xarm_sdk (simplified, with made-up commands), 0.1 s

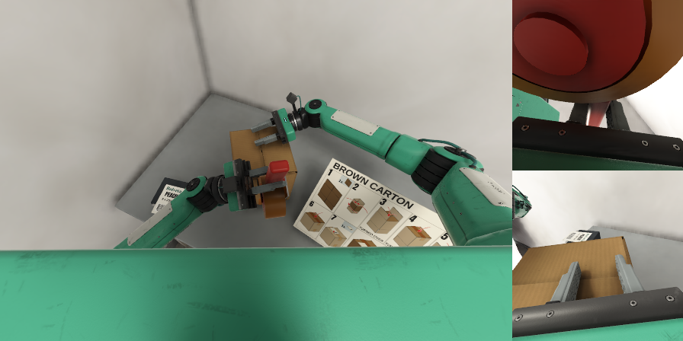R 608 -5 223, -20 94 -28, 98 21 1, 50. L 347 -48 396, -5 -86 51, 93 15 34, 23. Base. Head 0 58. Camera 120 1 788, 52 -1 -85, -1 -100 0
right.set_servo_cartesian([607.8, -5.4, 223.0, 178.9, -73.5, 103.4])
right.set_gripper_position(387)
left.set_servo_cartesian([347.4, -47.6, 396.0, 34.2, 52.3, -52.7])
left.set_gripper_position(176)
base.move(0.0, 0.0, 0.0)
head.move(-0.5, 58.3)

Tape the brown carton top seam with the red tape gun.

right.set_servo_cartesian([608.1, -10.3, 214.8, 178.0, -72.0, 104.6])
right.set_gripper_position(389)
left.set_servo_cartesian([371.1, -44.4, 407.2, 27.5, 54.5, -57.6])
left.set_gripper_position(0)
